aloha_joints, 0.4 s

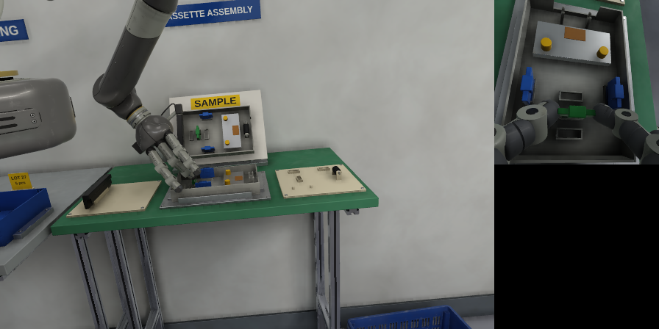R joints -8 70 48 113 115 -99 91, 476 220 53, 39 -49 -78, -61 -77 17, 33, tips 0 -30 175, 30 94 176, 0 27 177, -30 95 176. Torso joints 853. Base. Camera 48 -560 338, 59 75 -31, 76 -64 -8
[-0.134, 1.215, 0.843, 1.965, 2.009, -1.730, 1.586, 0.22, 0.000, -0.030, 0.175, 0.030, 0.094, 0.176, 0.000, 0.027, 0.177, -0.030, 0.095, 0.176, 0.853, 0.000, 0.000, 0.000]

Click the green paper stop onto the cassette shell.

[-0.140, 1.230, 0.831, 1.949, 2.000, -1.721, 1.587, 0.12, 0.000, 0.002, 0.161, 0.030, 0.095, 0.176, 0.000, -0.019, 0.153, -0.030, 0.095, 0.176, 0.853, 0.000, 0.000, 0.000]
